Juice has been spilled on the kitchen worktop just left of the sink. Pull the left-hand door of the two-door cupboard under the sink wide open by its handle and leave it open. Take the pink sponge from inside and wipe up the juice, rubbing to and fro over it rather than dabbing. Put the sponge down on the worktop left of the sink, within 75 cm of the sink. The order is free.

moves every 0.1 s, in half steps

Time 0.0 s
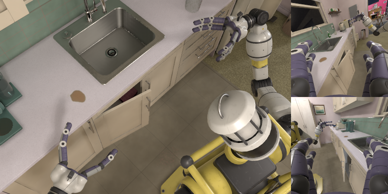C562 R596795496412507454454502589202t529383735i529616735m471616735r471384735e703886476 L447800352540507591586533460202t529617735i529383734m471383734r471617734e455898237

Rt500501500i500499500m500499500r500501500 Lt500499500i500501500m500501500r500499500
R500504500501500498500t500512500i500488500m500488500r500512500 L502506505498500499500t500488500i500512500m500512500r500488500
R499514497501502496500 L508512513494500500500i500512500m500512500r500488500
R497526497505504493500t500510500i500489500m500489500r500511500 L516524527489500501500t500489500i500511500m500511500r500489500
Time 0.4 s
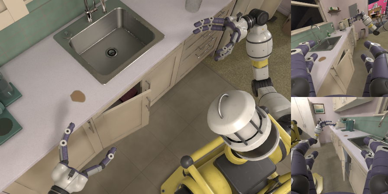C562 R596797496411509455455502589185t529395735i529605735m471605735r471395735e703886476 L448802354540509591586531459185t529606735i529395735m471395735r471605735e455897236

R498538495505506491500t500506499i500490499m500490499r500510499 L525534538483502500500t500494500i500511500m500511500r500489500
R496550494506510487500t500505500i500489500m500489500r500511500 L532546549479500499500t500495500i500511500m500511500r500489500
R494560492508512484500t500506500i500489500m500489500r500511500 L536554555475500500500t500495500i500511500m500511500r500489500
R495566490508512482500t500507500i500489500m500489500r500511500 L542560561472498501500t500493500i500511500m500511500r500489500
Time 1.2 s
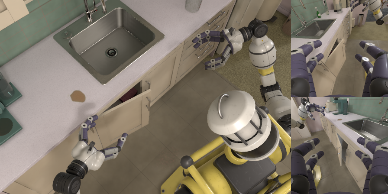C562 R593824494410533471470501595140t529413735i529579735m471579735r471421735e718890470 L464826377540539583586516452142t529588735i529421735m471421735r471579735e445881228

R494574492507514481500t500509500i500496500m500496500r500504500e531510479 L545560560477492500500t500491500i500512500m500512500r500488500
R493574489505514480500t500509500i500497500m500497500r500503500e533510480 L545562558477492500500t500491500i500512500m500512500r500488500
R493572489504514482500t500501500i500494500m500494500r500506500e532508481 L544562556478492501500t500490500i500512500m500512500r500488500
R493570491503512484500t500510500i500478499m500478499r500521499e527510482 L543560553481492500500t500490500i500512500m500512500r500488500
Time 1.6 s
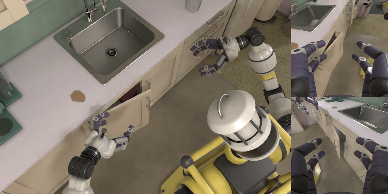C562 R592840492413545482480501598128t529421735i529574735m471574735r471426735e725893465 L473840389535553577589507454115t529576735i529435735m471435735r471565735e435865227

R494562492505512487500t500503500i500499500m500499500r500501500e523510483 L539550545483490500500t500490500i500512500m500512500r500488500
R494556492505512487500t500511500i500491500m500491500r500509500e520508484 L534544542487492500500t500491500i500512500m500512500r500488500e461424516
R496550492502510488500t500498500i500511500m500511500r500489500 L530540536489492501500t500489500i500512500m500512500r500488500e468438519
R498544495501508492500t500498500 L527536531492494499500t500488500i500512500m500512500r500488500e476462526
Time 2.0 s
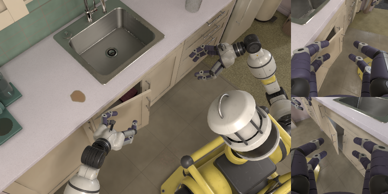C562 R591851491416553489488501599116t529428735i529569735m471569735r471431735e729895461 L480849396530561573591503459088t529563735i529449735m471449735r471550735e427849231

R498540495501508492500i500509500m500509500 L524532527492494499500t500488500i500512500m500512500r500488500e481496542
R496546494501510492500 L527536531490492499500t500488500i500512500m500512500r500487500
R494556494501512490500 L538550543487490500500t500487500i500512500m500512500r500488500
R493568491502514488500 L546562552485488499500t500487500i500505500m500505500r500494500
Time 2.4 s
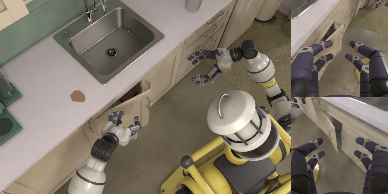C562 R590860490418557495494501600124t529425735i529575735m471575735r471425734e731897458 L485857402527566570593500464062t529549735i529462735m471462735r471537735e424853244

R493576491500516487500e512518472 L549566553485486499500t500487500i500505500m500505500r500495500
R493576489499516489500e509524467 L550566551485484499500t500492500i500501500m500501500r500499500
R493574489499516489500e507526467 L549566549487482500500t500495498i500511497m500511497r500490497
R493576489501516490500e509526467 L551568549487482500500t500497500i500502500m500502500r500499500
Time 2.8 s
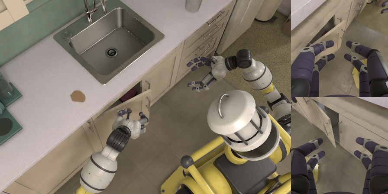C562 R588878489424565505507501600125t529425735i529575735m471575735r471425734e734901452 L496873414519573566597496476041t529536734i529470734m471470734r471530734e425866268

R491576489501516492500e506526464 L551568547489482501500t500494498i500507498m500507498r500493498
R493576489498518493500e505528461 L551570547491482501500t500487497i500514496m500514496r500486496
R493574491498518493500e504530459 L550572545493480502500t500498501i500497501m500497501r500503501
R493576491500518494500e500532458 L548572544496480501500t500502502
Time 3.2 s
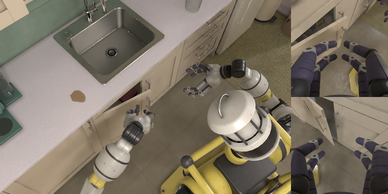C562 R586893487429569514519500598125t529425735i529575735m471575735r471425734e734907445 L506888423510577563599495490028t529529733i529475733m471475733r471525733e432879288

R493578489500518494500e499534453 L551574543497480501500t500506502
R493576489499518496500e499534449 L551576541497480501500
R493570491499518497500e497532448 L548574538499480504500
R493566491499516497500e496530452 L544572537502480505500
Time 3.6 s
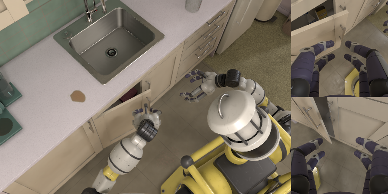C562 R585909486433571522532500595125t529425735i529575735m471575735r471425734e734914435 L516903432500578562600496504039t529533734i529468735m471468735r471532735e443891301

R494558492499514497500e495528458 L541570533504482506500
R496544494501512498500 L532556524504486506500
R498532495501508498500 L522540516502490505500
R499520497500504500500 L513524511503494503500
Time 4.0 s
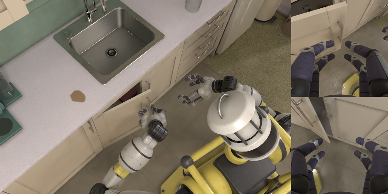C562 R584917485436572527539500592125t529425735i529575735m471575735r471425734e733918428 L521913437491576564599500514040t529533734i529468735m471468735r471532735e453901308

R500508500500502500500 L505514504
R500502500
hold
L500500500
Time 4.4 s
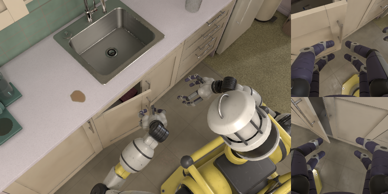C562 R584918485436572528539500592125t529425735i529575735m471575735r471425734e733918427 L522914437491576564599500514040t529533734i529468735m471468735r471532735e454902307

L501504504t500499499i500502499m500502499r500498499
L497516514t500493498i500511497m500511497r500489497
L497530527t500499500i500503499m500503499r500497499
L495544539t500492498i500513496m500513496r500487496
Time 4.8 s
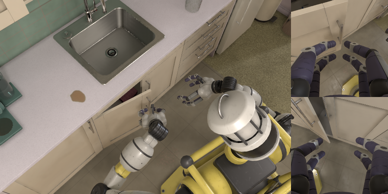C562 R584918485436572527539500592125t529425735i529575735m471575735r471425734e733918427 L521918440491576564599500514030t529529733i529474733m471474733r471526733e455902308

L494552547t500501501i500499501m500499501r500501501e516514503
L493556551t500494499i500508498m500508498r500492498e518514504
L492552546t500503502i500492503m500492503r500508503e516512503
L493544540e512508502
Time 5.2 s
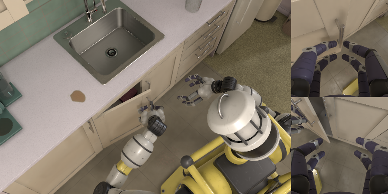C562 R584918485436572528539500592125t529425735i529575735m471575735r471425734e733918427 L520929450491577563599500514025t529527734i529476733m471476733r471524733e458904310

L496534530
L497524522
L497516514t500501500
L497508508
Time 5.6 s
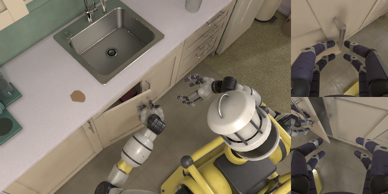C562 R584918485436572527539500592125t529425735i529575735m471575735r471425734e733918427 L519934455491576564599500514033t529529735i529471734m471471734r471529734e460905310

hold
L500500500
hold
Lt500495500i500505500m500505500r500495500
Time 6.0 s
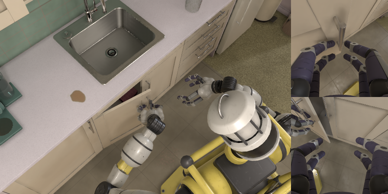C562 R584918485436572527539500592125t529425735i529575735m471575735r471425734e733918427 L519934455491576564599500514033t529530734i529471734m471471734r471529734e460905310

hold
Lt500495500i500505500m500505500r500495500
Lt500495500i500505500m500505500r500495500
Lt500495500i500505500m500505500r500495500
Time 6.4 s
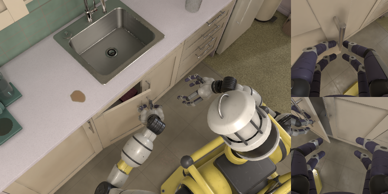C562 R584918485436572527539500592125t529425735i529575735m471575735r471425734e733918427 L519934455491576564599500514020t529522734i529477735m471477735r471523735e460905310

Lt500495500i500505500m500505500r500495500
Lt500495500i500505500m500505500r500495500
Lt500495500i500505500m500505500r500495500
Lt500495500i500505500m500505500r500495500
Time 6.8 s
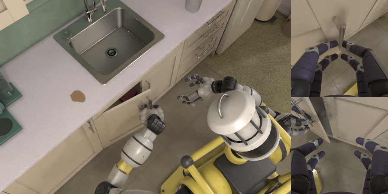C562 R584918485436572527539500592125t529425735i529575735m471575735r471425734e733918427 L519934455491576564599500514008t529517735i529483735m471483735r471517735e460905310

Lt500501500i500505500m500505500r500495500
Lt500501500i500505500m500505500r500495500
Li500505500m500505500r500495500
L500500500t500498499i500502499m500502499r500498499
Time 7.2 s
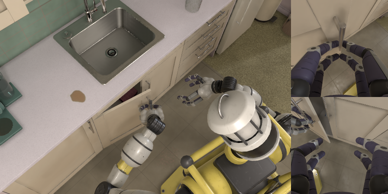C562 R584918485436572527539500592125t529425735i529575735m471575735r471425734e733918427 L519934455491576564599500514004t529518735i529488735m471488735r471512735e460905310

Lt500490496i500512494m500512494r500488494
L501500496498502499500t500481492i500524488m500524488r500476488
L503500491500506500500t500484493i500520490m500521490r500479490
L507498481500508500500t500488495i500516493m500518492r500482492
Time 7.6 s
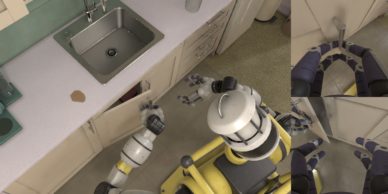C562 R584918485436572527539500592125t529425735i529575735m471575735r471425734e733918427 L520934454492576564599500512000t529514733i529492733m471490733r471510733e459905310

L509498474500512500500t500485494i500520491m500521490r500479490
L511498462500516500500t500482492i500524488m500526487r500474487
L515498444500524500500t500480490i500528485m500529484r500471484
L518498424501532498500t500477489i500531483m500533482r500467482
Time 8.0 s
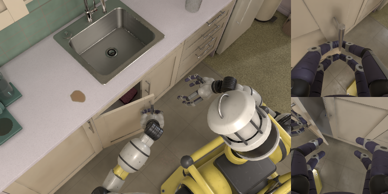C562 R584918485436572527539500592125t529425735i529575735m471575735r471425734e733918427 L523934444501576564600501498000t529512733i529492732m471490733r471510733e454903303

L518498407501536498500t500475487i500535480m500536479r500464479
R496502494 L515498397501538498500i500534481m500536480r500464480
R489504483500500500500 L510498393499538497500
R476508466500498500500 L503498393499536497500
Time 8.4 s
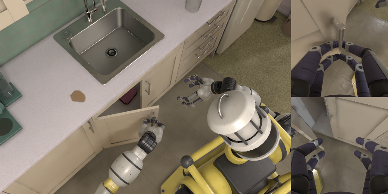C562 R583918484436572527539500592125t529425735i529575735m471575735r471425734e733919426 L527934426515576563597501476000t529512733i529493732m471491733r471509733e442893283

R461510446500494500500 L497498393499534497500
R452514430500492500500 L491498393499532497500
R447516422500492500500 L485498391498532499500
R445516420501492503500 L479498391498532499500
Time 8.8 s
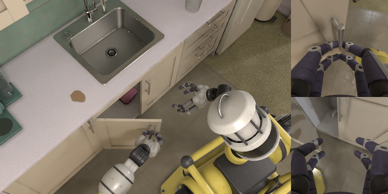C562 R573921469434571524534500594125t529425735i529575735m471575735r471425734e727922424 L526934401530576558588502452000t530512733i529493732m471491733r471509733e431877261

R445516422499492502500 L473498393499530497500
R445516420499490502500 L467498393497526497500
R445516422499490502500 L461498398497524497500
R447516422499492502500 L456498400498524499500
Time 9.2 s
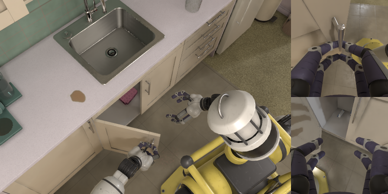C562 R561925452432570521529499596125t529425735i529575735m471575735r471425734e719927419 L520934380540576551578501437000t529512733i529494732m471491733r471509733e425854240

R450514425499492502500 L451498405498522499500
R455512434499492502500 L446498405496520499500
R466510452497494501500 L444498413496518499500
R477508469497494501500 L438498415498516499500
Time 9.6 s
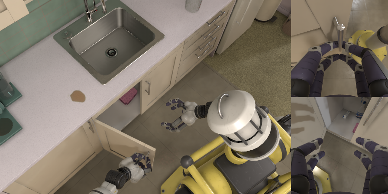C562 R552927440431570519526500597125t529425735i529575735m471575735r471425734e711930415 L510934361546576545568502427000t529511732i529494732m471491733r471509733e426831223

L435498420499514497500
L431500423498512499500i500533481
L433500432498510499500r500463480
R500500500 L440502441498510499500t500500502i500497503m500501502r500499502
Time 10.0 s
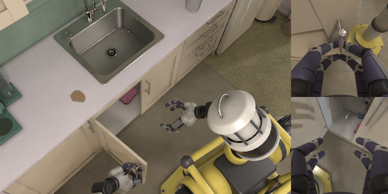C562 R552927439430570517524500597125t529425735i529575735m471575735r471425734e711930415 L497934346550576542563502422000t529512733i529494732m471491733r471509733e430812213

L508500507500500500500
Lt500498501m500501501r500499501
Lt500495498i500505498m500508497r500492497
Lt500484493i500524489m500524489r500476489
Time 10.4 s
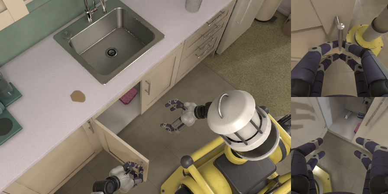C562 R552927439430570517524500597125t529425735i529575735m471575735r471425734e711930415 L499934348549576542563502422000t529513735i529491735m471489735r471511735e429813213

Lt500474487i500536480m500537480r500463480
L499500502t500472485i500538478m500541476r500459476
Lm500541476r500459476
Li500537478
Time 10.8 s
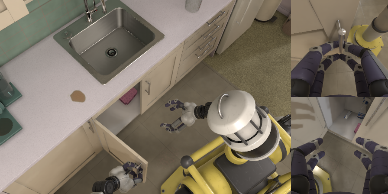C562 R552927439430570517524500597125t529425735i529575735m471575735r471425734e711930415 L499934348549576542563502423000t529511734i529494733m471491735r471509735e429813213

Li500537478
L496500494
L488500487
L479500480498500499500
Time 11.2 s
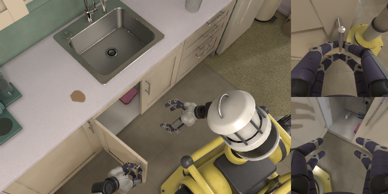C562 R552927439430570517524500597125t529425735i529575735m471575735r471425734e711930415 L497934346550576542563502422000t529511734i529493734m471491735r471509735e430812213

L474500476t500477488i500532482m500534481r500465481
L471500475t500483491i500524487m500526486r500474486
L472500478t500489494i500516492m500518491r500482491
L475500481498502499500t500495497i500507496m500509495r500491495
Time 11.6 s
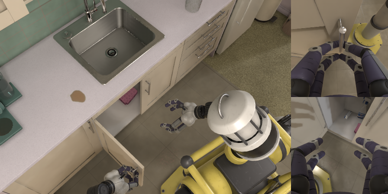C562 R552927439430570517524500597125t529425735i529575735m471575735r471425734e711930415 L492934342550576542563501423000t529513734i529493734m471490735r471510735e431806210

L481500487t500500499i500499500m500502498r500498498
L490500492t500500499i500499500m500502498r500499498
Li500499500m500502499
R500500500 Lm500502499
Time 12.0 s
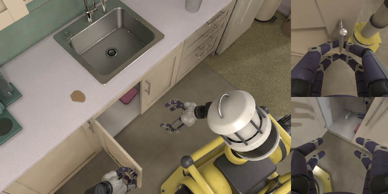C562 R552927439430570517524500597125t529425735i529575735m471575735r471425734e711930415 L490934340550576541563500422000t529514734i529491734m471489734r471512734e432804209

hold
hold
Lt500502500i500496500m500497500r500502500
Lt500511501i500486501m500487501r500513501
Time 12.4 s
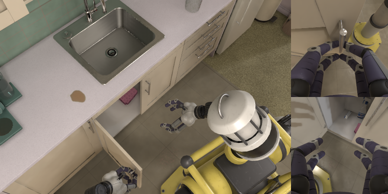C562 R552927439430570517524500597125t529425735i529575735m471575735r471425734e711930415 L490934340550576541563500422001t529515734i529489734m471487734r471513734e432804209

Lt500516501i500479501m500480501r500520501
Lt500514500i500482501
Lt500507500m500490500r500510500
Li500497500m500497500r500503500
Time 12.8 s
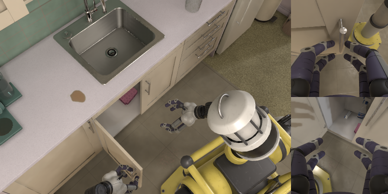C562 R552927439430570517524500597125t529425735i529575735m471575735r471425734e711930415 L490934340550576540563500422035t529531734i529470735m471470735r471531735e432804209

Lt500499500
Lm500501500r500499500
Li500501500
L498500499
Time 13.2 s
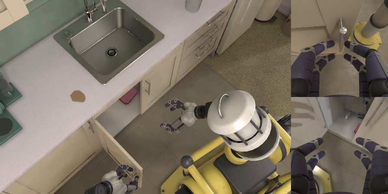C562 R552927439430570517524500597125t529425735i529575735m471575735r471425734e711930415 L490934340550576541563500422034t529530734i529470735m471470735r471530735e432804209

L493492495m500501500r500499500
L484482490501498498500
L476470483t500499500i500501500m500501500r500499500
L467460478500498500500r500499500
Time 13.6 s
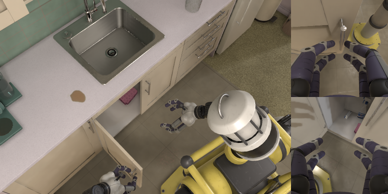C562 R552927439430570517524500597125t529425735i529575735m471575735r471425734e711930415 L486930338550576541563500423033t529529734i529471735m471471735r471530734e434800207

L457446479500496500500
L448432484500494500500
L444424497501494498500
L445422513501492498500
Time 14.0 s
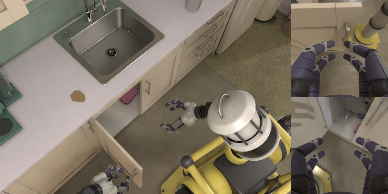C562 R552927439430570517524500597125t529425735i529575735m471575735r471425734e711930415 L477917335548576543566501425032t529529734i529471735m471471735r471529734e440787201

L446422521501490496500
L448422527501490496500
L450422529503488497500
L454422535506488496500
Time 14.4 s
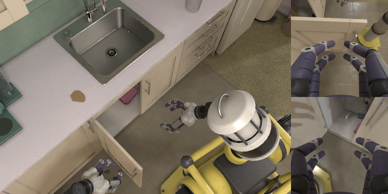C562 R552927439430570517524500597125t529425735i529575735m471575735r471425734e711930415 L465899341545575548573500431032t529529734i529471735m471471735r471529734e444782198

L458422541506486494500
L460424543506486494500
L463428544508488494500
L468434542508488494500
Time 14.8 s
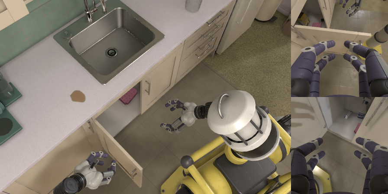C562 R552927439430570517524500597125t529425735i529575735m471575735r471425734e711930415 L458885349544572554578500437032t529529734i529471735m471471735r471529734e445782197

L476452534506490496500
L483466524505494498500
L493482514505496498500
L498494506
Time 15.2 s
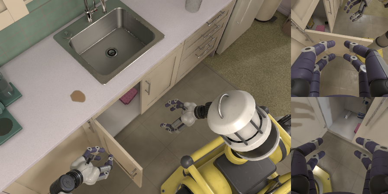C562 R552927439430570517524500597125t529425735i529575735m471575735r471425734e711930415 L454877354543570557581499441032t529529734i529471735m471471735r471529734e445783197

hold
hold
R500496500e508484526 L500496500
R500482500e523446580 L500484500e499494496
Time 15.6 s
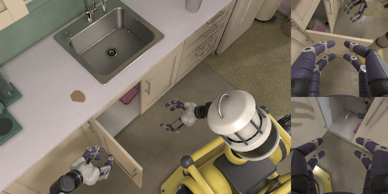C562 R552927439430570517524500597125t529425735i529575735m471575735r471425734e711929417 L454877354543569558581499441032t529529734i529471735m471471735r471529734e445782196

R499464502e530410614 L500466500e500484494
R501452503e526392619 L500452500e500472494
R502450501e520394602 L500450500e501464496
R502456501e517402584 L500456500e501464498
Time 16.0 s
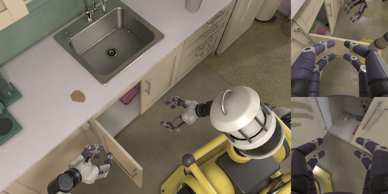C562 R552918439430569519525499597125t529425735i529575735m471575735r471425734e716911437 L454868354543569558581500441032t529529734i529471735m471471735r471529734e445778195

R500468500e518410565 L500468500e498466499
Re515436550 Le498482499
R502500501
R503504499
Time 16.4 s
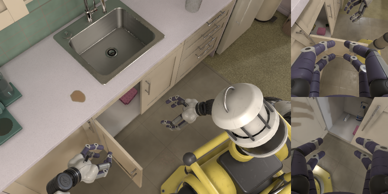C562 R552915439431570518524500597125t529425735i529575735m471575735r471425734e718898447 L454865354543569558581499441032t529529734i529471735m471471735r471529734e445774195

hold
hold
R508498513 L512502513499498502500t500508500i500492500m500493500r500507500
R521496526500502500500 L527506526499496502500t500519500i500480500m500481500r500519500
